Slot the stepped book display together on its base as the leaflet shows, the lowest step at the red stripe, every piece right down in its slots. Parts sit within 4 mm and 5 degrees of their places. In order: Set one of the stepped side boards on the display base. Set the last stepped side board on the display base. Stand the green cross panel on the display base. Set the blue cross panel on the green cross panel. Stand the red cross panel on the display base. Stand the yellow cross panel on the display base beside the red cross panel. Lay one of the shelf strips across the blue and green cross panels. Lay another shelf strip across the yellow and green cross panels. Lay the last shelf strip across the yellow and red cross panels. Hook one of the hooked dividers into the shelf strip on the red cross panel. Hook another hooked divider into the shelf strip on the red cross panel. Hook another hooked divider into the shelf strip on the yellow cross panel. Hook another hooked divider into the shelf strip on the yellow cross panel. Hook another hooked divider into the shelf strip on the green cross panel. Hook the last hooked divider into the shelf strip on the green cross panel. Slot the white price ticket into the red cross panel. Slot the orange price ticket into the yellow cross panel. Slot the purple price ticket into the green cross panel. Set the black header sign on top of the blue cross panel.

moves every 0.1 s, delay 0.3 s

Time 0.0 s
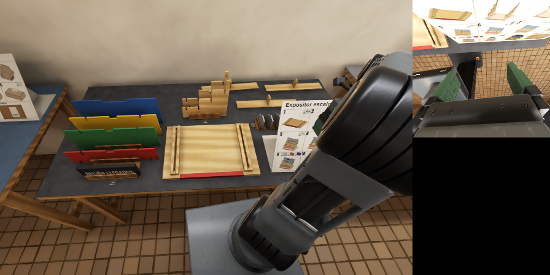C554 R599615338500600499599500516094e546537278

hold
B505500500
B518500500
B533500500
B541500500
B539500500
B529500500
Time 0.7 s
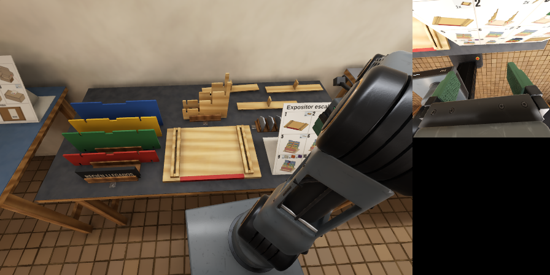C554 R599615338500600500599500516094e546537276

B513500500
hold
hold
hold
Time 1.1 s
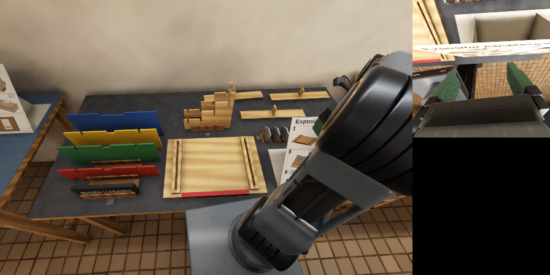C555 R599615337500600499599500516094e546537277

hold
hold
R491501499500503500460
R480502499500507500460
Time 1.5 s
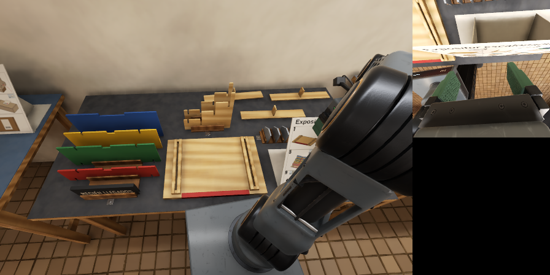C555 R599615338500600499599500516094e546537278

R469503498500512500460
R461504499500516500500
R457504501500518500460
R455504503500518501460
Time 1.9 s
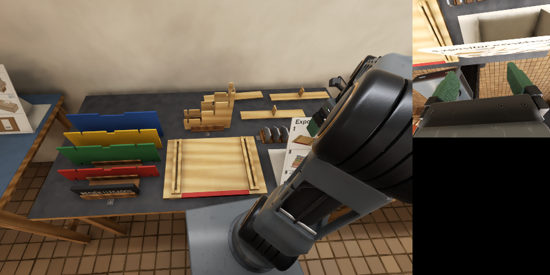C554 R593616337500600499600500509094e544537276

R456505505500518501460
R458505507500519501461
R459505509501519501500
R460505512501519501500
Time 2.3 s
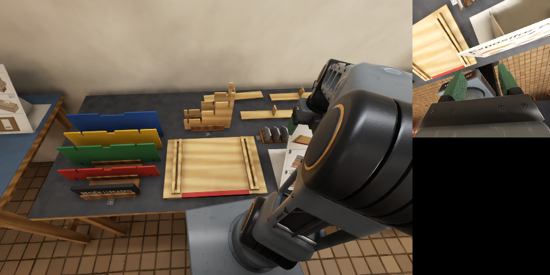C554 R572618338501600499598499478054e538536268

R462505514500519501500
R463505517500519501500
R464504519500519501500
R466505521500519501500
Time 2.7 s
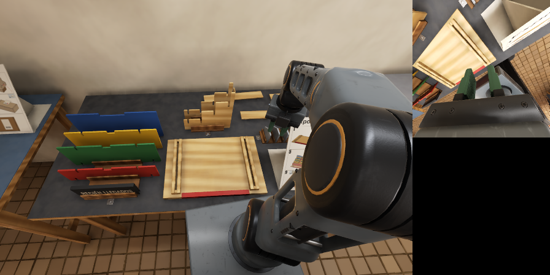C554 R555620343500600500587499451024e538536268

R468505524500519500500
R469505526500518500500
R470505529501518501500
R472505531501519501500
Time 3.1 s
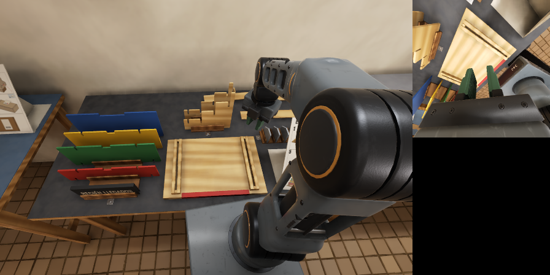C554 R539623352501600499569499428024e538536276

R474505533500519501500
R475505535500519500500
R476506538500519500500
R477508540501519501500
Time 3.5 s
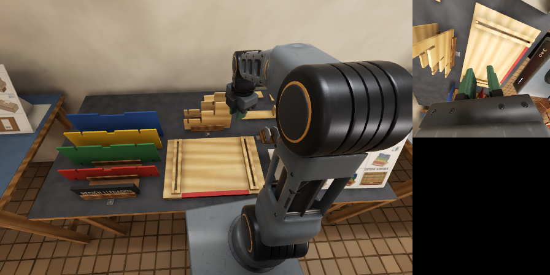C554 R527625365500600500546499411024e535539289

R480510540501518501500
R483511538500516500500
R487513531500512500500
R492513522501508500500
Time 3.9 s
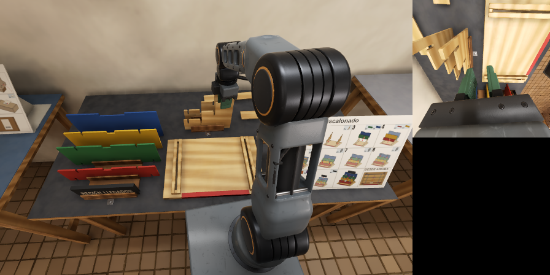C555 R518628380500600500522500402024e532543301

R497508512501505500500
R499504504
hold
hold
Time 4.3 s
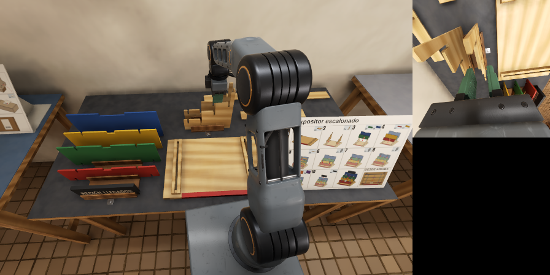C555 R513633392501600499505499400024e528552315

hold
R501508500
R501518500
R500527500
R500531500
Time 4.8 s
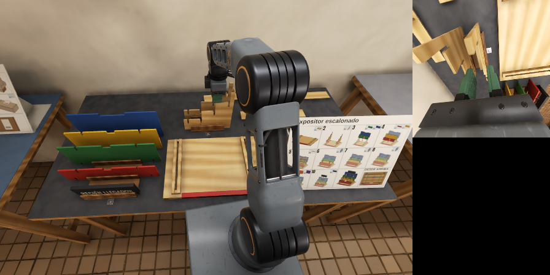C554 R513634392501600500505500400024e528552315

R500525500
R500515500
hold
R500501500
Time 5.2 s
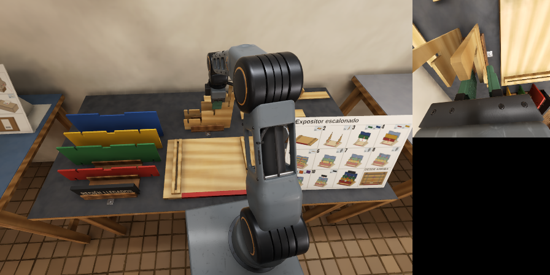C555 R513646392501600499505499400024e527556319

R500500500500499500476
hold
hold
hold
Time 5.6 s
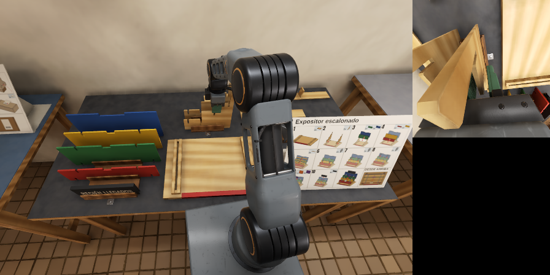C554 R513648392501600500505500400024e527556320

hold
hold
hold
hold
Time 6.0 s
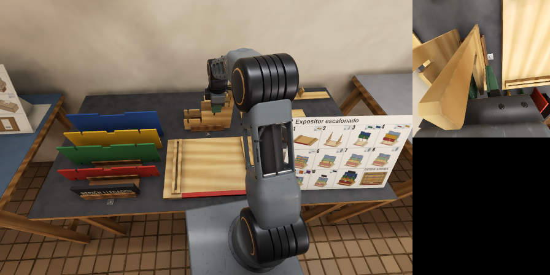C555 R513648392501600500506500400011e527556320

R500498500
R500490500
R500480500
R501472499
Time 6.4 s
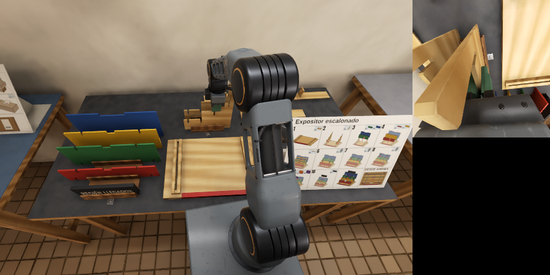C555 R513648392501600500506500400006e527556320

R501470499500499500500
R504476495500494500500
R508484490500489500500
R512490486500485500500
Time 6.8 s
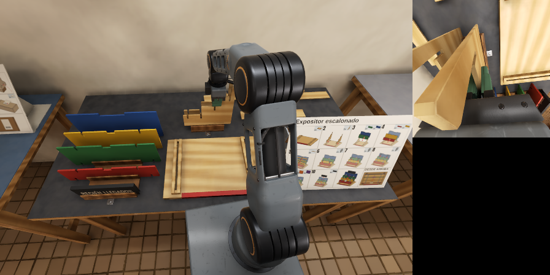C555 R513639392501600500506500400006e528554317

R513493484500483499500
R514495484500482499500
R515497484500481499500
R514498483500481499500
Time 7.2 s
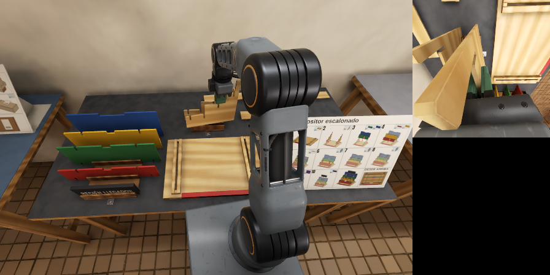C555 R518632386501600500527500404006e530548309

R514498483500482500500
R514499483501482500500
R514499484501482499500
R514499484500481499500
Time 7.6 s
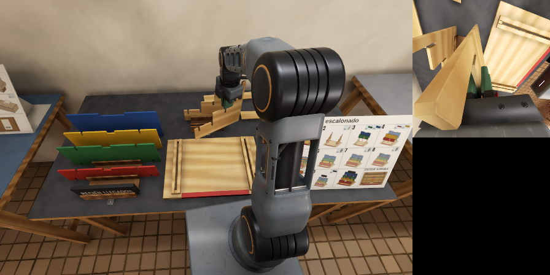C554 R524631379502600501554500416006e533544302

R514499483500481499500
R514499483500482499500
R514498484501482500500
R514499484501482500500
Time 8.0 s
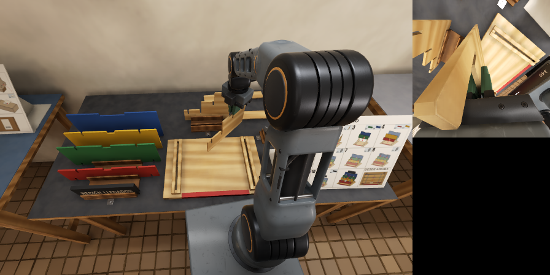C555 R530631372502600502574500432006e535541297

R514499483500481499500
R513499483500481499500
R513500483500482500500
R514501483501482500500
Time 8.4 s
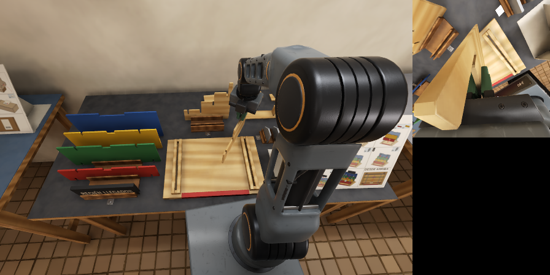C554 R537630364502600504591500459006e537538288

R514502484501482499500
R513504485500483499500
R511507487500484500500
R508510490500488500500
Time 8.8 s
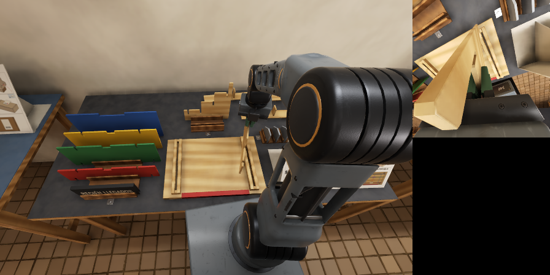C554 R543631356501600506599500486006e538537281

R505512493500493500500
R502510497
hold
R500501500
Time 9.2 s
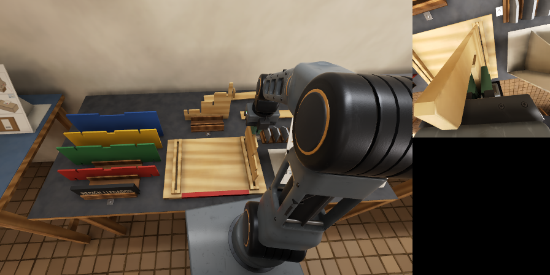C554 R546635352500600506600500505006e539537279

hold
hold
R500499500
hold
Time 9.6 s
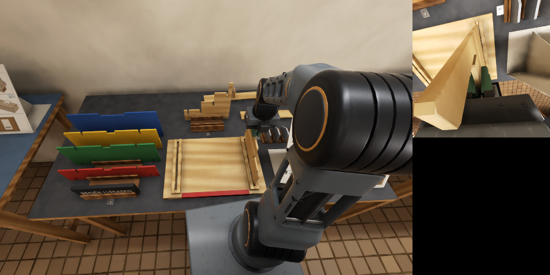C555 R546636351500600506600500505006e539537280

hold
R500502500
R500504500500500499500
R500507499
R500509499
R500508498
R500505497
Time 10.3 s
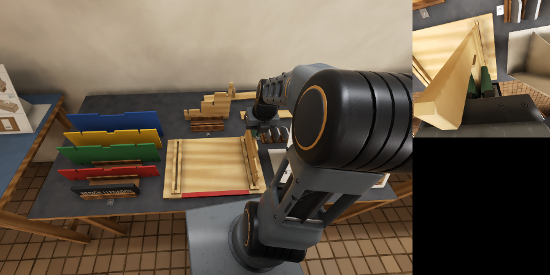C555 R546638351500600506600499505006e539537281

R500505498499500500500
R500506502497500500500
R500507504496500500500
R500507504497500500500
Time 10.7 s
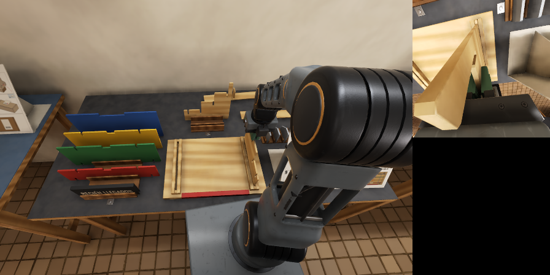C554 R546641350500600506600499505006e539537283

R500506503498500500500
R500505503498500500500
hold
hold
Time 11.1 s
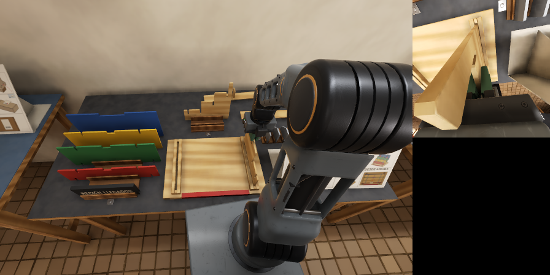C555 R546644352500600501600500505006e540539288

hold
R500501500500500500518
hold
hold
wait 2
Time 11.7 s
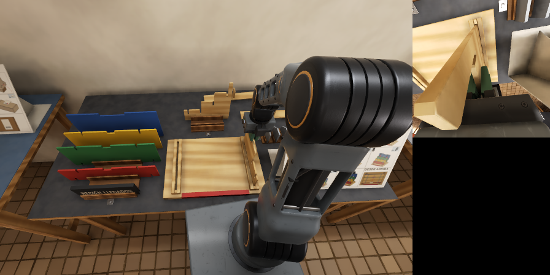C554 R546645352500600500600500505006e540539289

hold
hold
hold
R500495500
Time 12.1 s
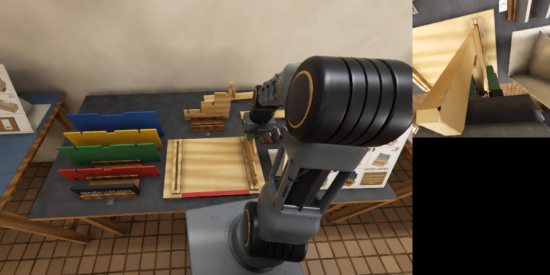C554 R546645352500600500600500505024e540539289

R500486500
R500475500
R500464500
R499460501500501500500
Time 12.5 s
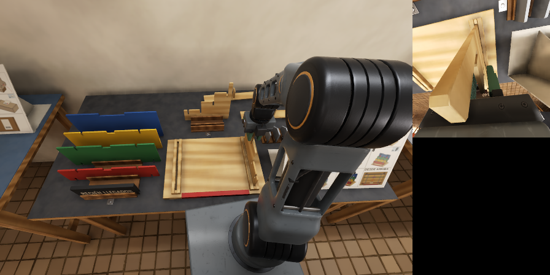C555 R546642352500600500600500505024e540538287

R497463503500503500500
R494470509499507500500
R491477514499512500500
R489483519500515500500
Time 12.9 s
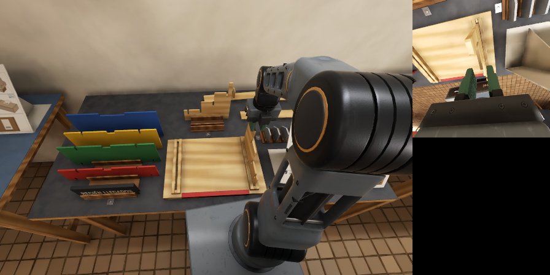C554 R546626353500600500600500503024e539537278

R487490521500517500500
R486495522500518500500
R486499522500518501500
R487501522501518501500
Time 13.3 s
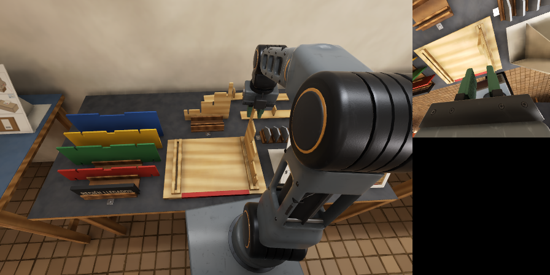C554 R542618360501600500599499485024e538537280

R487503521501518500500
R486504521500518500500
R486504522500518500500
R487504522500518500500
